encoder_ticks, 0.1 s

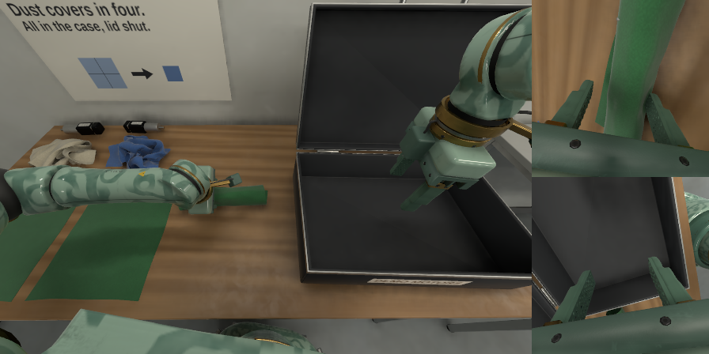R joints 116 51 -95 125 139 -110 19, 399 -197 234, 1 1 -100, -100 0 -1, 66. L joints 67 51 -86 128 64 -102 30, 456 209 39, 49 8 -87, -86 -13 -49, 64. Torso joints 289. Base. Head 8 52. Camera 161 11 518, 62 9 -78, 15 -99 0
3373,2629,971,3467,3632,792,2267,66,2816,2628,1073,3502,2775,884,2392,64,289,0,0,2048,2144,2634

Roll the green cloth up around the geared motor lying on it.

3372,2628,971,3467,3631,793,2267,66,2814,2627,1071,3507,2779,877,2401,64,289,0,0,2048,2143,2634
